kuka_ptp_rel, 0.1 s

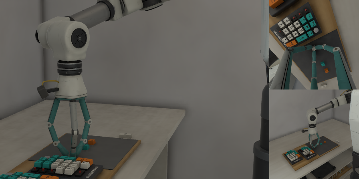R joints 78 32 -101 90 -102 72 -58, 496 -76 31, 0 0 -100, 49 -87 0, 14, tips 0 -14 199, 10 6 198, -12 7 199. Torso joints 396. Base. Camera 138 891 399, 20 -96 -20, -98 -20 1

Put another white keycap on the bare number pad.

PTP_REL {A1 0.58, A2 -0.93, A3 -0.22, A4 -0.21, A5 0.39, A6 0.37, A7 0.91}
GRIP(0.0)
